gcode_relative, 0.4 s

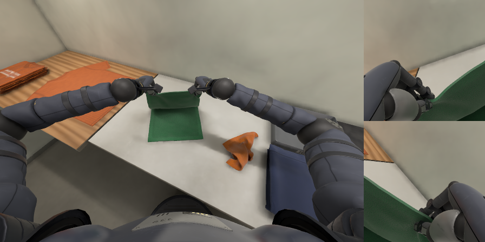R 622 -70 172, 33 20 -92, 92 17 36, 0, tips 17 42 125, 22 54 127, 2 48 125, -12 47 122, -28 49 110. L 596 131 191, 35 -15 -93, -93 4 -36, 0, tips 15 -45 124, 23 -54 127, 4 -43 123, -13 -47 122, -28 -49 109. Base. Head 0 52. Camera 126 0 567, 62 0 -78, 0 -100 0

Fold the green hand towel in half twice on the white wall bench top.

T1 G91 G1 X-36.8 Y-2.4 Z-19.5 A0.1 B-3.5 C-0.1 S0.2
T2 G91 G1 X-41.1 Y-2.0 Z-22.3 A0.6 B-3.6 C0.0 S0.5
